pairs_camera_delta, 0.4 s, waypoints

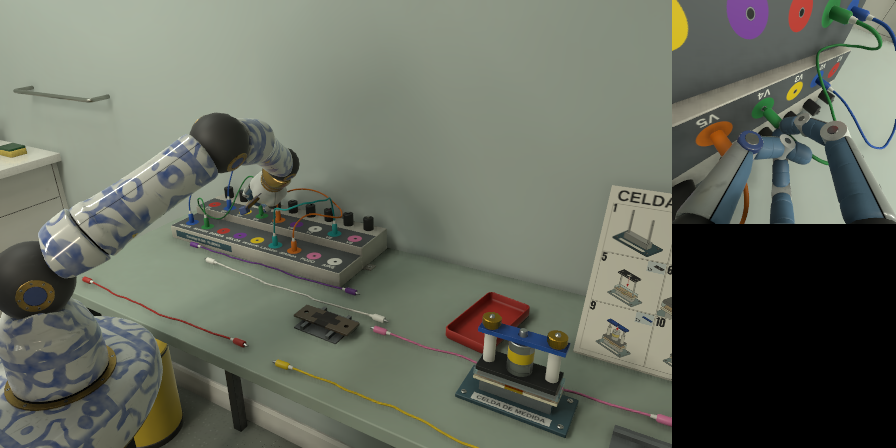R -197 -56 1427, -32 30 90, -32 -93 20, 8, tips 0 21 117, 7 0 141, -8 -1 140. Base. Camera 626, -5 -91 -41

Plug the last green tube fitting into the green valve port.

position x=+3 y=+15 z=+2 rotation rx=+0.0 ry=-0.2 rz=+0.3 grip=+4 thumb thumb_x=+0 thumb_y=+0 thumb_z=+0 index index_x=-16 index_y=-5 index_z=-11 middle middle_x=+16 middle_y=-3 middle_z=-10 | base forward=+0 left=+0 turn_left=+0.0
